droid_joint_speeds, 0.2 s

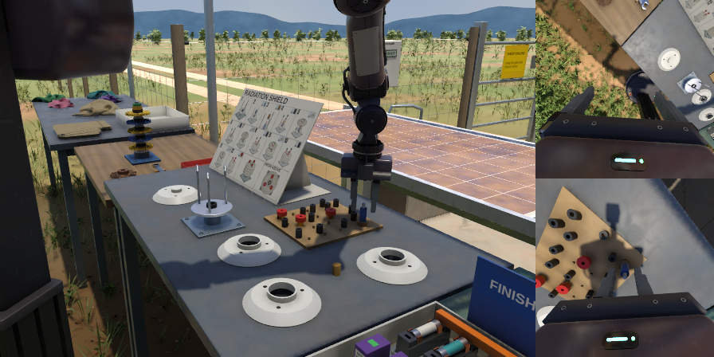R joints 82 61 -125 71 -49 9 100, 454 -484 57, 0 0 -100, 9 -100 0, 34. L joints -25 136 32 104 -76 39 132, 462 316 443, 0 0 -100, 0 -100 0, 110. Torso joints 909. Base. Camera -511 -593 440, 89 32 -32, 34 -94 0

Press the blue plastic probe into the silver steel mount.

[-0.07, -0.05, 0.00, -0.07, 0.05, 0.03, 0.00, 1.00, 0.00, 0.00, 0.00, 0.00, 0.00, 0.00, 0.00, 0.00, 0.000, 0.000, 0.000, 0.00]
